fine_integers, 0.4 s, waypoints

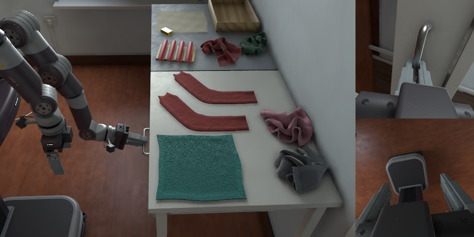R 327 -125 251, 0 0 -100, 0 -100 0, 94. L 559 123 49, 95 0 -32, 32 0 95, 12. Base. Camera 623 -796 1015, 6 74 -67, 100 -6 2
32725,-12492,25083,31414,4,-35,9400,55901,12334,4932,14475,14434,10329,1177,0,0,0

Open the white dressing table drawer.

32692,-12487,25078,31415,2,-18,9400,42279,12336,5049,14287,14258,10525,0,12,-1,0
